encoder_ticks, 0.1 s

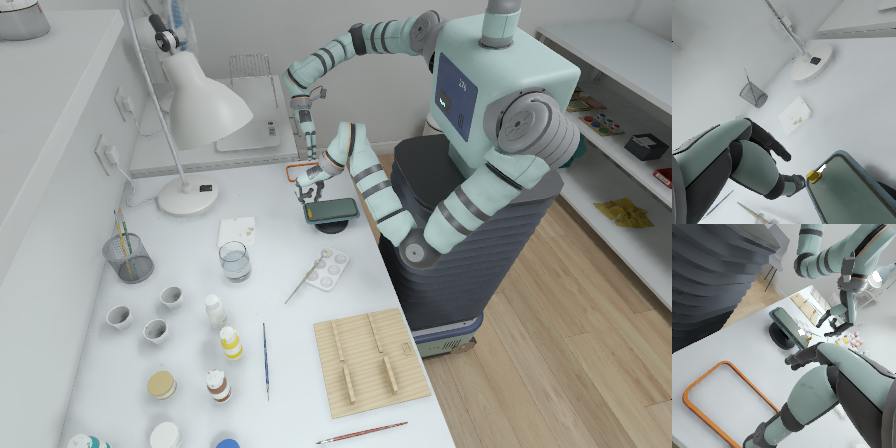R joints 36 69 -40 109 122 -72 -39, 408 -227 98, 0 3 -100, -1 100 3, 81, tips 13 -14 102, 18 91 104, 3 93 104. L joints 40 12 -43 113 49 -133 106, 448 19 112, 0 0 -100, -100 -5 0, 12, tips 13 -21 105, 13 -56 105, 6 -36 61. Torso joints 228. Base. Camera 547 694 756, -17 -66 -73, -98 21 4
2463,2830,1595,3288,3438,1226,1609,81,13,-14,102,18,91,104,3,93,104,2504,2188,1561,3338,2608,531,3253,12,13,-21,105,13,-56,105,6,-36,61,228,0,0,2048

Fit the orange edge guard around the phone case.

2463,2830,1595,3288,3438,1226,1609,81,13,-14,102,17,92,103,3,93,104,2505,2187,1562,3335,2609,531,3252,10,12,-23,104,13,-56,105,6,-37,62,228,0,0,2048
